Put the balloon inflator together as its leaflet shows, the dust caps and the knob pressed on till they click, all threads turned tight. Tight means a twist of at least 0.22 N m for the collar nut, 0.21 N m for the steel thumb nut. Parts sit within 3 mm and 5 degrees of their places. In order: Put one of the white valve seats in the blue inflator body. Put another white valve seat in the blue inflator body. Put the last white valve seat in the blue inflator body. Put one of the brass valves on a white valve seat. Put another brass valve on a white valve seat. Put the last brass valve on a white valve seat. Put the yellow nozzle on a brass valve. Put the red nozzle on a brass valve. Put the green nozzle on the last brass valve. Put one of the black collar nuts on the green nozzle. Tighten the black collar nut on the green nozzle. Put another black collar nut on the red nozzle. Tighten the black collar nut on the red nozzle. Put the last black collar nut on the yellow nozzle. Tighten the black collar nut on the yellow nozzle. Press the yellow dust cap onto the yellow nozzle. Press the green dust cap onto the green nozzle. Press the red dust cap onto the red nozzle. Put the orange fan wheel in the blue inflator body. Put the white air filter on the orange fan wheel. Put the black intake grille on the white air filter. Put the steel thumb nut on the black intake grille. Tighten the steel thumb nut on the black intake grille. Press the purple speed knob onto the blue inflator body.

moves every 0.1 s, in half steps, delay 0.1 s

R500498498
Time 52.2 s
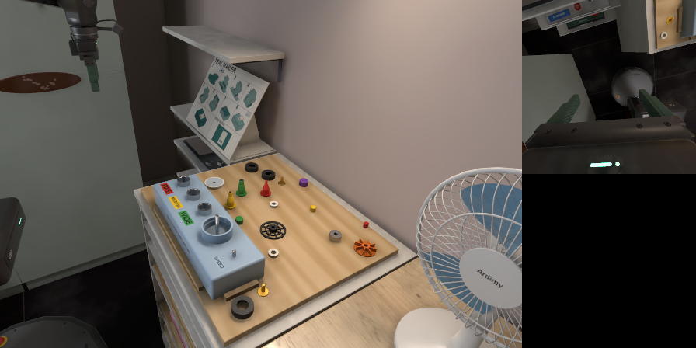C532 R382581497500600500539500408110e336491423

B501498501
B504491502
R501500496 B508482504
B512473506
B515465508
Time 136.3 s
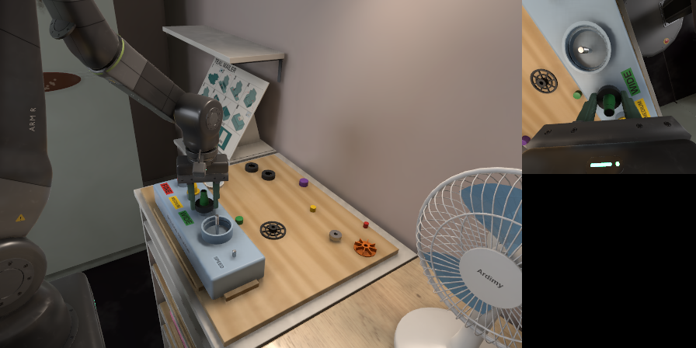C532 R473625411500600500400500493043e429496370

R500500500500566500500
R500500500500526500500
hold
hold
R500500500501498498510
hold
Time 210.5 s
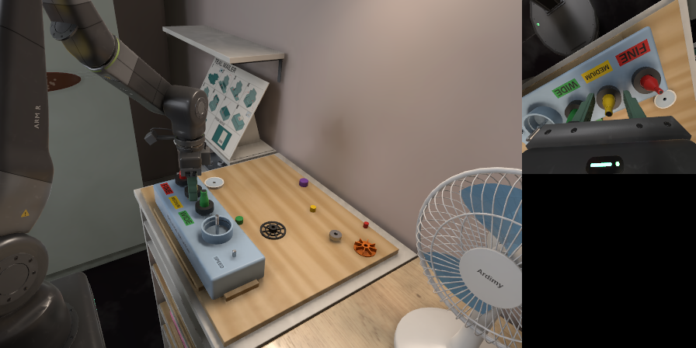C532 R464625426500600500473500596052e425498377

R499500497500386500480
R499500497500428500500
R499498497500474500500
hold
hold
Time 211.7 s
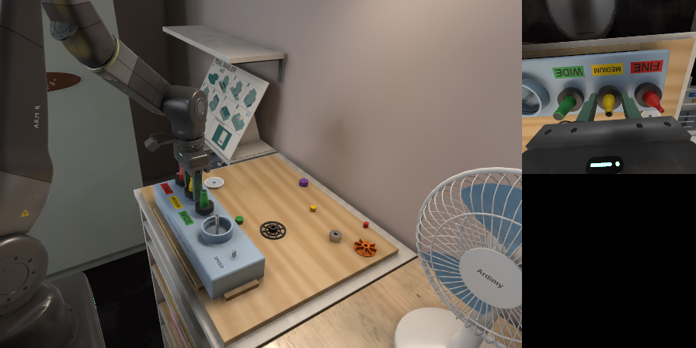C532 R464626426500600500456500590043e425498377

R501500498500622500500
R501500498500622500500
R501500498501620498500
R501500498501620498500
R501500498500620500500
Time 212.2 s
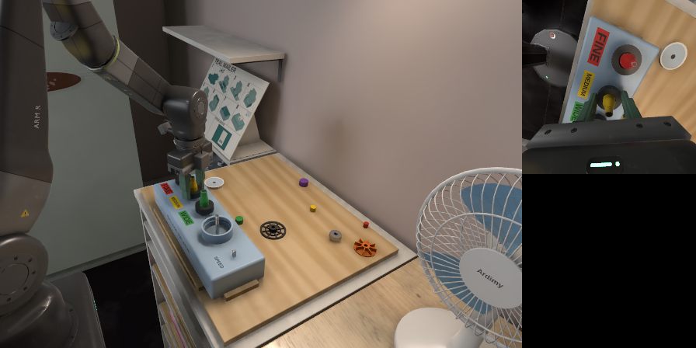C532 R464626426500600500561500579043e425498377

R501500498500620500500
R501500498501620498500
R501500498501622498500
R499500497500622500500
R499500497500620500500
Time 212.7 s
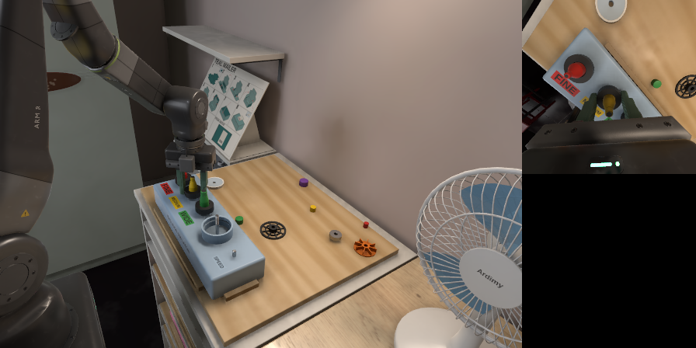C532 R464626426500600500598500479043e425498377

R499500497500620500500
R499500497500622500500
R499500497500622500500
R499500497500620500500
R499500497500620500500
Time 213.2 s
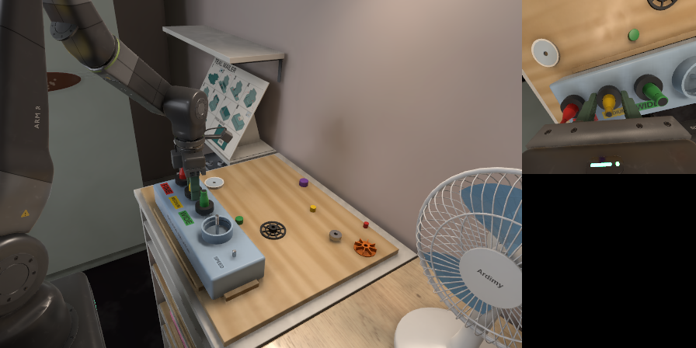C532 R464626426500600500524501403043e425498377

R499500497500620500500
R499500497500620500500
R499500497500622500500
R499500497500622500500
R499500497500620500500
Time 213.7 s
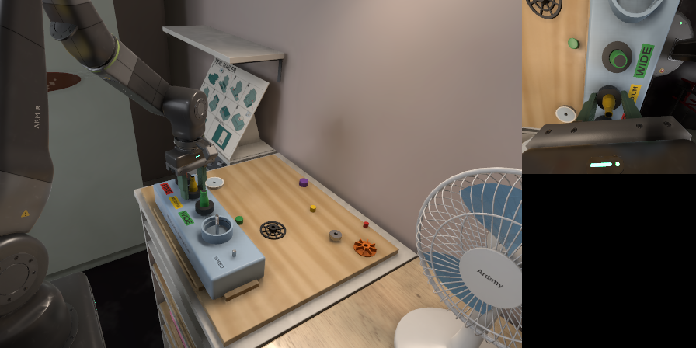C532 R464626426500600500423500436043e425498377

R499500497500620500500
R498500499500612500510
R500500500500572500500
hold
R501500498500504500500
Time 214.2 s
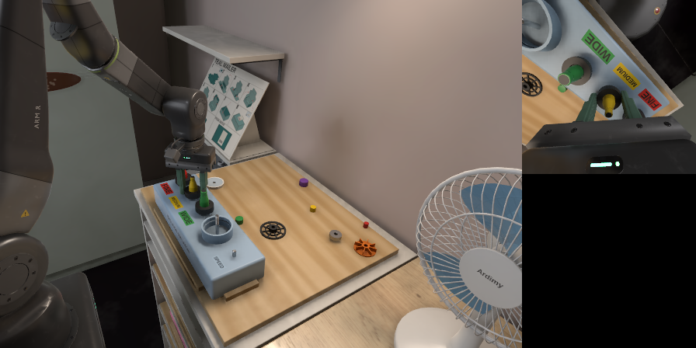C532 R464626426500600500402500518043e425498377

hold
R499500497
hold
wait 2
R501498498500452500500
R501498498500404500500
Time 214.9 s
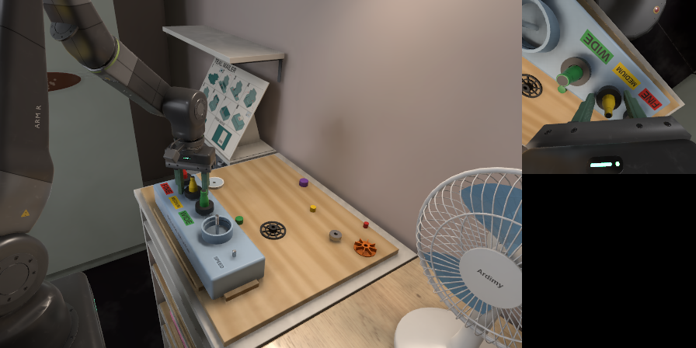C532 R464626426500600500401500514053e425499377

R499498497500384500500
R499498497500384500500
R499498497500384500500
R501498498500382500500
R501500498499382502500
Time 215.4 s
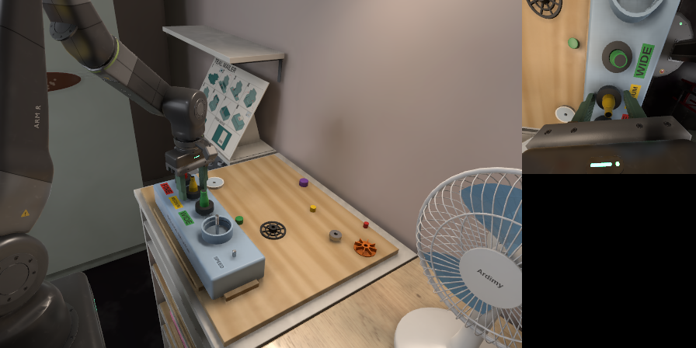C532 R464626426500600500439500420053e425498377

R501500498499384502500
R498498499500384500500
R498498499500382500500
R499498497500382500500
R501498498500384500500
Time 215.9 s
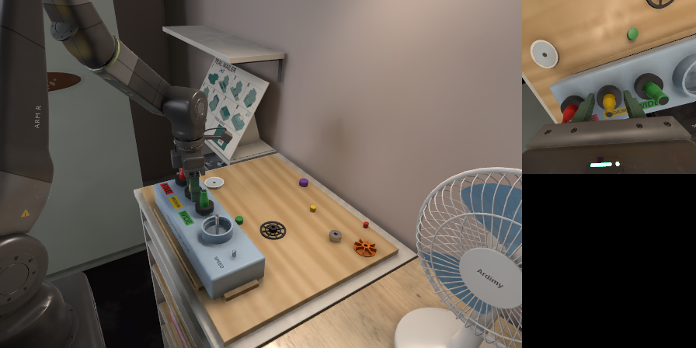C532 R464626426500600500543500410053e425499377

R501498498500384500500
R499500497500384500500
R499500497500382500500
R501498498500382500500
R501498498500384500500
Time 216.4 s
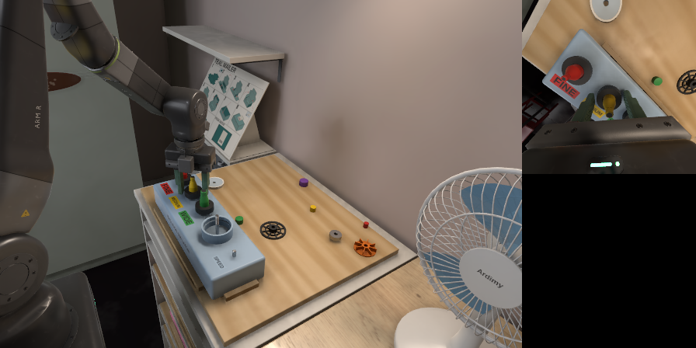C532 R464626426500600500600500496053e425499377

R499498497500384500500
R499498497500382500500
R499498497500382500500
R501498498500384500500
R501498498500384500500
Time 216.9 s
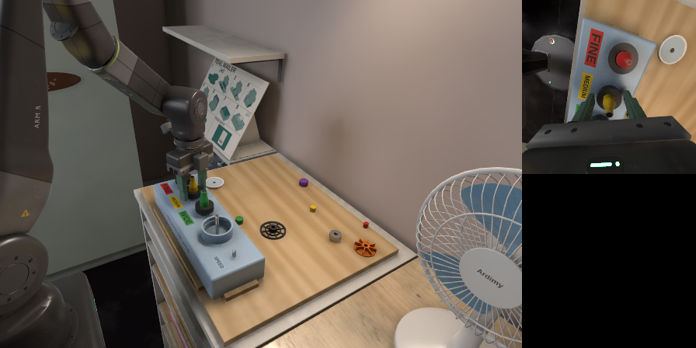C532 R464626426500600500551500586053e425498377

R501500498500384500500
R499500497500390500460
R499498497500430500460
R498498499502474501460
hold
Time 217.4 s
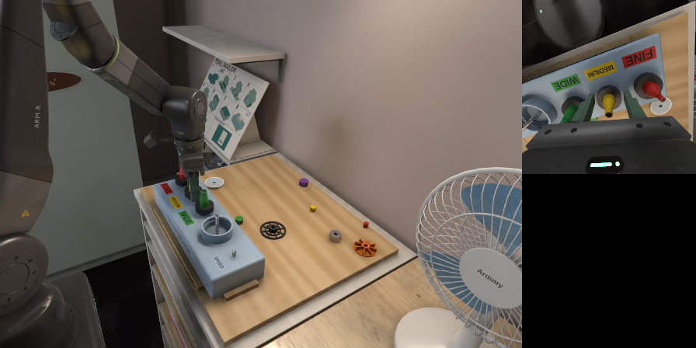C532 R464626426500600500469500595049e425498377

R501500498500502500460
R501500498500502500490
R501500498500500500490
R501500498500500500490
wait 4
R501500498500546500500
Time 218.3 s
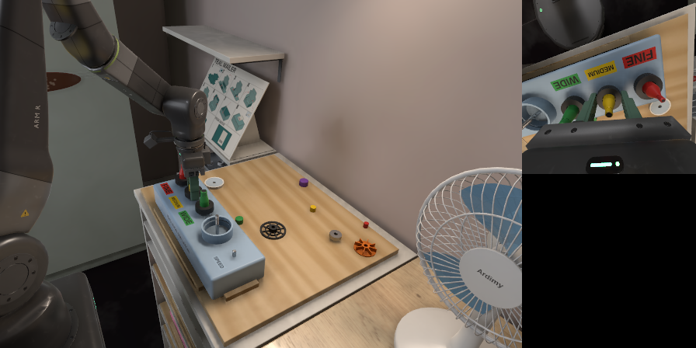C532 R464626426500600500469500595043e425498377

R501500498500592500500
R501500498500608500500
R501500498500608500500
R501500498500610500500
R501500498500610500500
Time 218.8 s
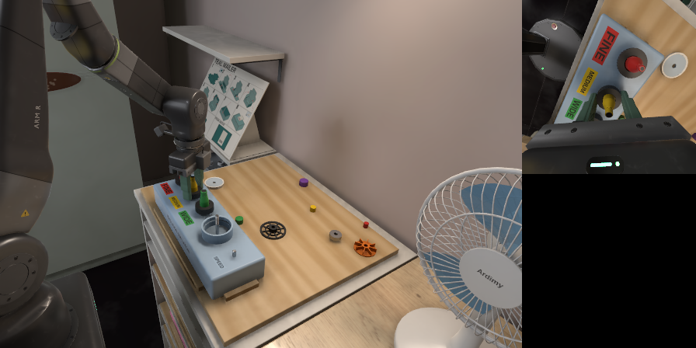C532 R464626426500600500549500587043e425498377

R501500498500610500500
R501500498500610500500
R501500498500610500500
R499500497500610500500
R499500497500610500500
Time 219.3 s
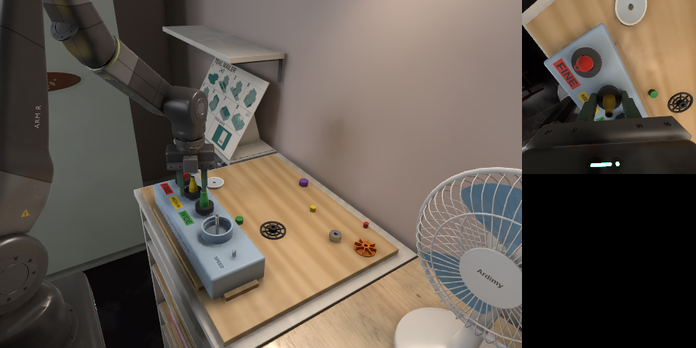C532 R464626426500600500600500504043e425499377

R499500497500610500500
R499500497500610500500
R499500497500606500500
R499500497500590500500
R499500497500574500500
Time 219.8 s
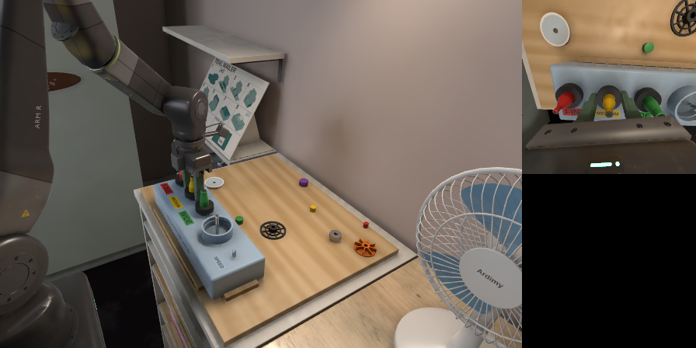C532 R464626426500600500558500418043e425499377

R499500497500566500500
R499500497500564500500
R499500497500564500500
R499500497500566500500
R501500498500568500500
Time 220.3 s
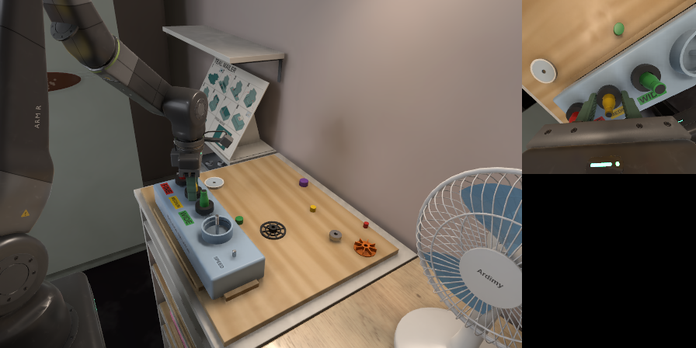C532 R464626426500600500502500400044e425498377

R501500498500562500500
R501500498500544500500
hold
hold
hold
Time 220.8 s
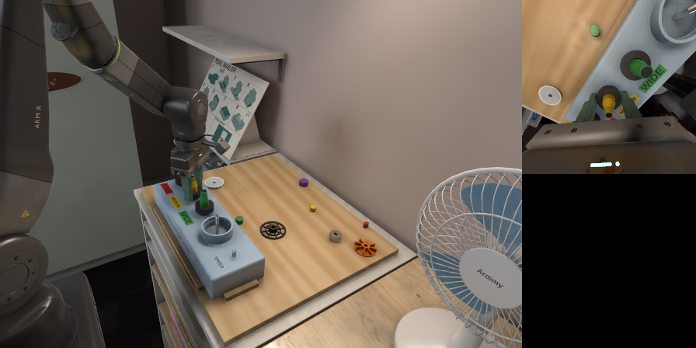C532 R464626426500600500468500405043e425499377

R499500497500504500511
hold
hold
hold
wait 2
R501480498
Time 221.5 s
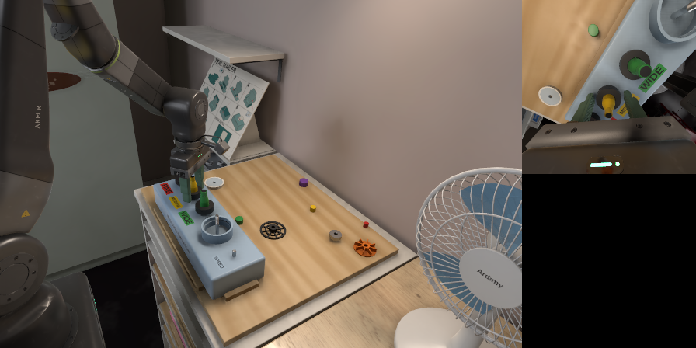C532 R464626426500600500467500406054e425499378

R501458498
R501434498
R506424500500498500475
R529440502500494500500
R557468505500490500500
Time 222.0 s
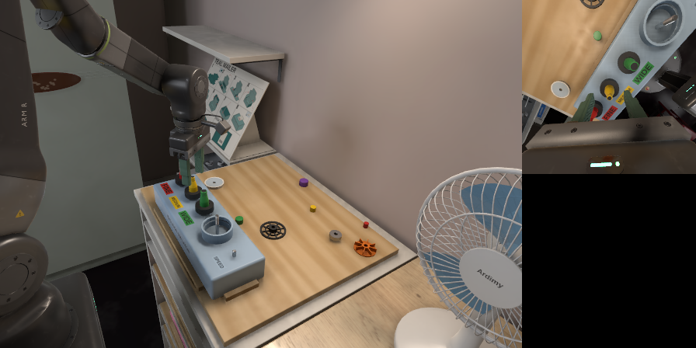C532 R465612426500600500468500405054e422495370

R588502509500484500500
R608526512500480500500
R618536513500478500500
R618536513501478498500
R616536513501478498500
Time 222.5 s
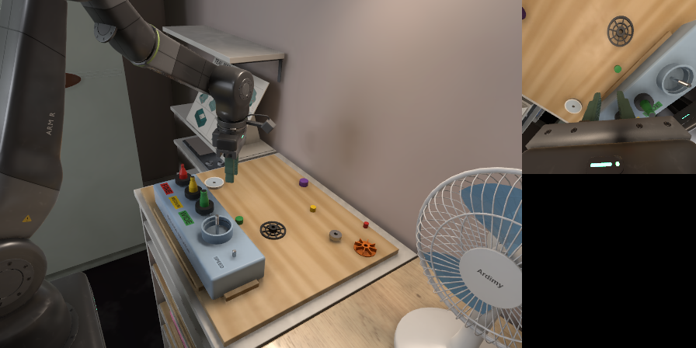C532 R492616429499600500484500401029e435501377

R616536513501478498500
R616538513501478498500
R614536512501476498500
R616536513501476498500
R614536512501478498500
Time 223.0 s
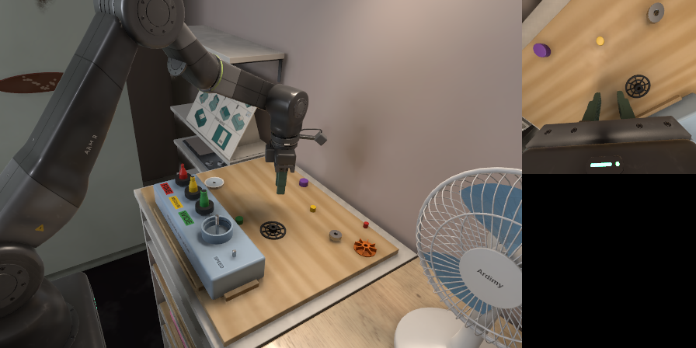C532 R523626433499600500505500400029e456516388

R602538510500482500500
R581536509500484500500
R549534504501490498500
R520528503
R504516499
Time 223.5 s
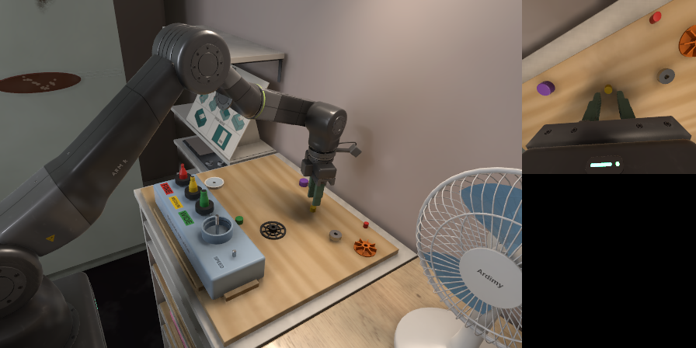C532 R545636436499600500519500402029e473534394

hold
hold
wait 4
R496496499
hold
R498498499
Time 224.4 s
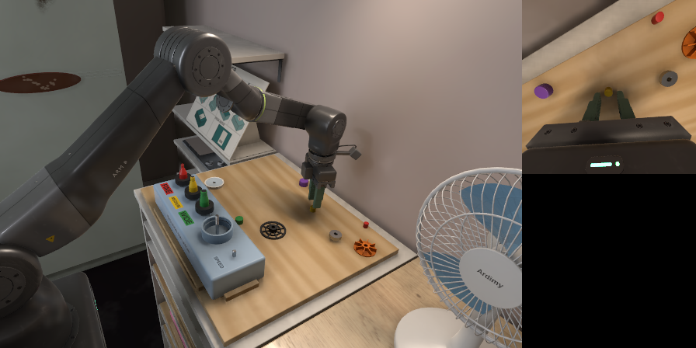C532 R545637436500600500519500402029e474536394

hold
hold
R498510499
R498524499
R498528499500498500500
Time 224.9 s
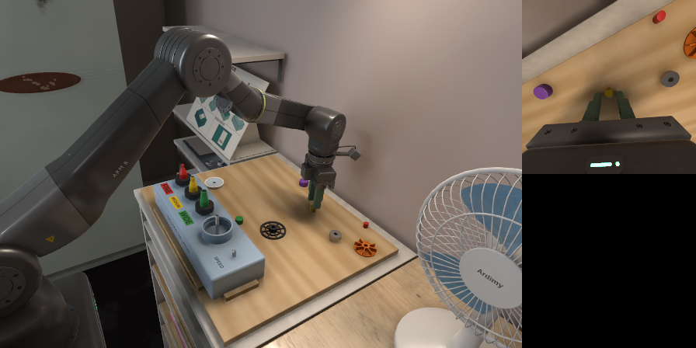C532 R545639436500600500519500402029e474536394

R498524499
R498514499
hold
hold
R499496497500500500471
hold
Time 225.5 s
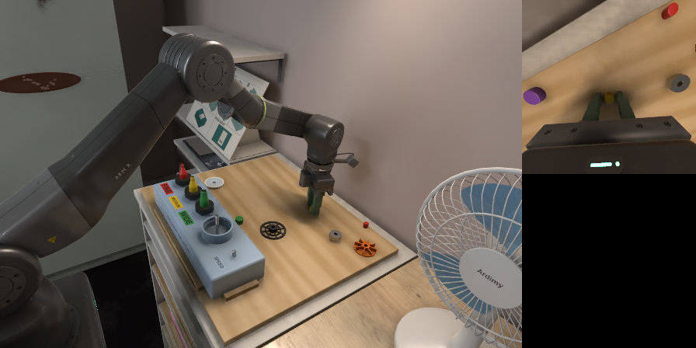C532 R545643436500600500520500402029e475539396

hold
hold
hold
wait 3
R492482497
R482464496
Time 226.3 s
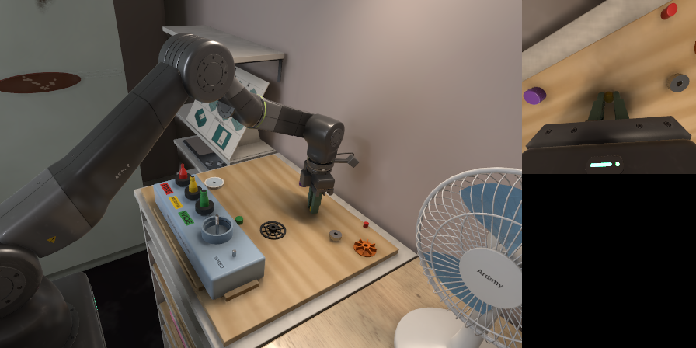C532 R545643436500600500520500402016e475539396

R451450494
R419450489
R395448485
R387450484
R384450485
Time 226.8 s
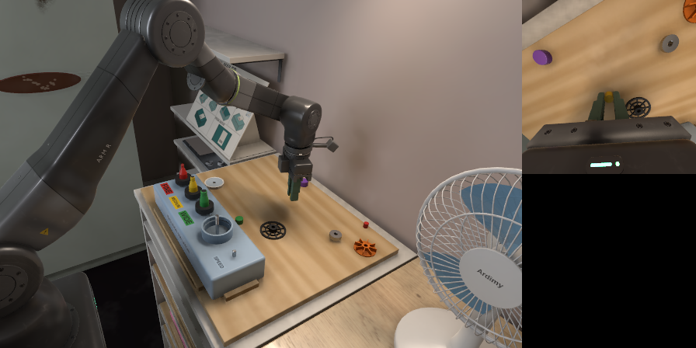C532 R526630434500600500520500402016e463523391

R384450485
R383450483
R383450483
R383450483
R385450483
